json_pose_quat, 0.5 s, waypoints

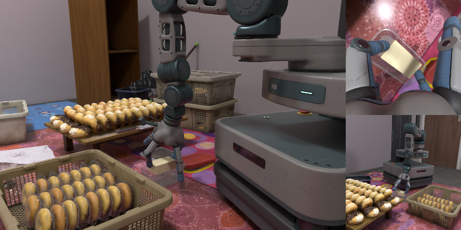R 372 -342 85, 12 -34 -93, -95 -32 0, 85, tips 0 -51 157, 108 0 151, 0 52 157, -108 0 151. Camera 658 589 476, -32 -92 -23, -94 33 -1
{"arm": {"position": [0.372, -0.342, 0.085], "rotation": [0.105, 0.800, -0.573, 0.147], "gripper": 0.085, "thumb": [0.000, -0.051, 0.157], "index": [0.108, 0.000, 0.151], "middle": [0.000, 0.052, 0.157], "ring": [-0.108, 0.000, 0.151]}}

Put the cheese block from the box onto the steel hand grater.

{"arm": {"position": [0.366, -0.374, 0.191], "rotation": [0.130, 0.796, -0.562, 0.183], "gripper": 0.070, "thumb": [0.000, -0.043, 0.156], "index": [0.103, 0.000, 0.153], "middle": [0.000, 0.039, 0.155], "ring": [-0.099, 0.000, 0.155]}}
